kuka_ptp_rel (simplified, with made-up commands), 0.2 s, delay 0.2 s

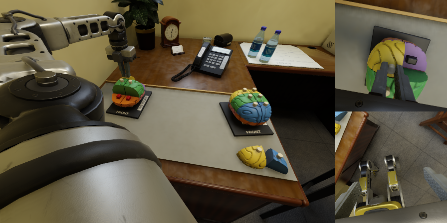R joints 136 48 -98 120 -50 98 -107, 299 -164 1103, 0 0 -100, 0 -100 0, 110. L joints 75 100 -81 76 -87 85 16, 274 656 891, 0 1 -100, 65 -76 0, 13. Torso joints 355. Base. Head 54 45. Camera 87 66 1231, 41 58 -71, 81 -58 0

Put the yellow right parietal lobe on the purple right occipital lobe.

L: PTP_REL {A1 -0.04, A2 -0.02, A3 -0.06, A4 -0.03, A5 0.03, A6 -0.08, A7 -0.02}
L: GRIP(28.5)
